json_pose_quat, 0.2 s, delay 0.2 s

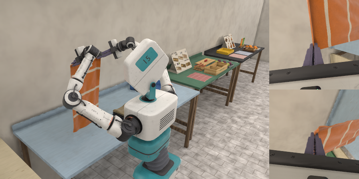R 574 -113 1420, 80 38 -46, -50 0 -87, 3. L 572 110 1419, 85 -17 -49, -50 0 -86, 3. Base. Camera -563 1026 1880, 53 -74 -41, -81 -59 3
{"right": {"position": [0.574, -0.113, 1.420], "rotation": [0.466, -0.669, 0.533, -0.228], "gripper": 0.003}, "left": {"position": [0.572, 0.110, 1.419], "rotation": [0.299, -0.580, 0.641, -0.404], "gripper": 0.003}, "base": [0.000, 0.000, 0.000]}

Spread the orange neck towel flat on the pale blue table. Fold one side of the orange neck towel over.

{"right": {"position": [0.573, -0.112, 1.421], "rotation": [0.465, -0.668, 0.534, -0.229], "gripper": 0.000}, "left": {"position": [0.572, 0.111, 1.420], "rotation": [0.299, -0.579, 0.641, -0.405], "gripper": 0.000}, "base": [0.002, 0.000, -0.062]}
